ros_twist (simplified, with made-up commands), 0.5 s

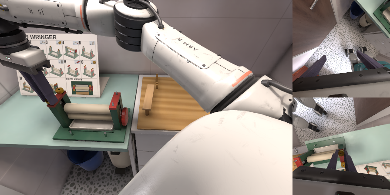R 576 -81 1044, 0 0 -100, 94 34 0, 24. L 335 285 1177, 0 0 -100, 0 -100 0, 128. Base. Head -48 42. Camera 126 -62 1336, 50 -55 -67, -74 -67 0

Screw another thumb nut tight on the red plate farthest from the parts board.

right_twist: {linear: {x: -0.001, y: 0.000, z: 0.000}, angular: {x: 0.00, y: 0.00, z: -2.20}}
right_gripper: {position: 0.012}
left_twist: {linear: {x: 0.000, y: 0.000, z: 0.000}, angular: {x: 0.00, y: 0.00, z: 0.00}}
left_gripper: {position: 0.128}
cmd_vel: {linear: {x: 0.000, y: 0.000}, angular: {z: 0.000}}
head: {pan: 0.00, tilt: 0.00}
